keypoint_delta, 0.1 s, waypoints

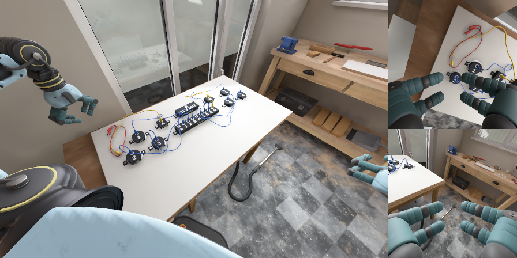R 532 357 180, 36 36 86, 92 -27 -27, 25, tips 19 -21 109, 19 21 109, -19 21 109, -19 -21 109. L -408 342 340, 0 100 0, 46 0 89, 26, tips 19 21 109, 19 -21 109, -19 -21 109, -19 21 109. Base. Head 22 50. Camera 590, 0 76 64, 100 0 0

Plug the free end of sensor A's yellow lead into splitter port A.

R500501500500498500500498500t500500500i500500500m500500500r500500500 L500571500495501491504501510t500495500i500505500m500505500r500495500 B500500500 E497501
